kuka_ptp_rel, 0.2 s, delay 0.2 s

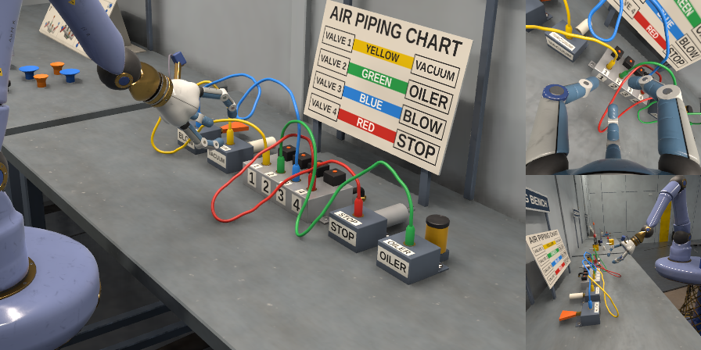R joints -56 16 -7 129 43 -23 57, 461 357 161, 72 38 -58, 52 -85 8, 50, tips 0 -32 147, 28 17 147, -29 16 147. Torso joints 529. Base. Camera 273 -1147 714, 17 90 -40, 98 -18 1

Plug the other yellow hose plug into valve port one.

PTP_REL {A1 -0.25, A2 -0.45, A3 -0.04, A4 0.28, A5 0.77, A6 -0.11, A7 -0.72}
GRIP(49.3)
